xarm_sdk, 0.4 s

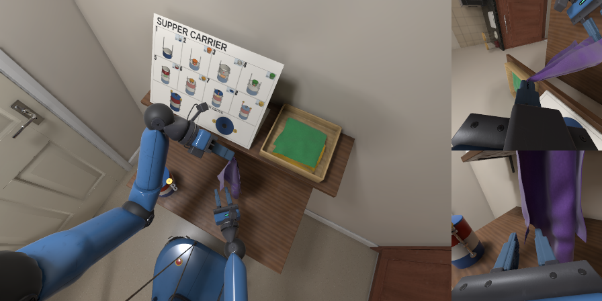R 469 44 154, 74 63 -22, 65 -76 0, 31. L 521 48 432, 18 -81 -56, 22 59 -78, 2. Base. Camera 293 -51 1037, 36 17 -92, 47 -88 2
right.set_servo_cartesian([469.2, 44.2, 154.1, 179.7, -77.1, 41.0])
right.set_gripper_position(279)
left.set_servo_cartesian([521.3, 48.5, 431.7, -125.6, 16.3, -178.8])
left.set_gripper_position(16)
base.move(0.0, 0.0, 0.0)

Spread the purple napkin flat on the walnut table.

right.set_servo_cartesian([476.7, 51.3, 150.7, 179.5, -77.0, 41.2])
left.set_gripper_position(30)
base.move(0.1, 0.0, 0.0)
